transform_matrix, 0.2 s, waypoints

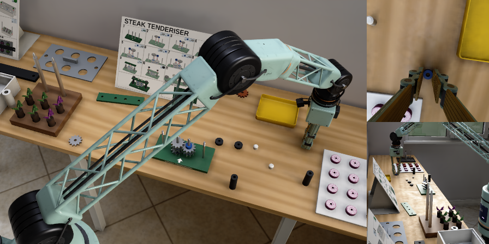R 723 -670 27, 0 0 -100, 100 0 0, 23. Base. Camera -312 -502 1265, 61 19 -77, 31 -95 1
matrix: 0.000 1.000 0.001 0.723 1.000 0.000 -0.002 -0.670 -0.002 0.001 -1.000 0.027; gripper: 0.023
base: 0.000 0.000 0.000

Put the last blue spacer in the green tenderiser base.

matrix: 0.001 1.000 -0.003 0.723 1.000 -0.001 -0.002 -0.669 -0.002 -0.003 -1.000 0.056; gripper: 0.011
